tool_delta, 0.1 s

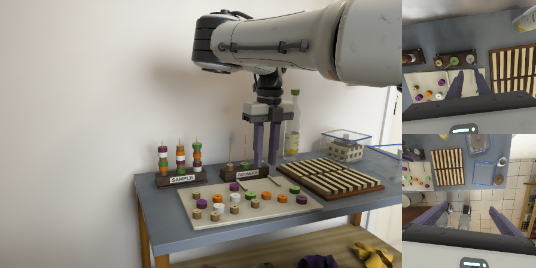R 521 44 652, 0 100 0, 99 0 14, 128. L 175 284 753, -1 100 1, 94 0 33, 33. Base. Camera 343, 0 26 96, 100 1 0

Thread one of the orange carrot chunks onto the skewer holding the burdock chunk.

R500500500 L479466500501508492500 B500500500
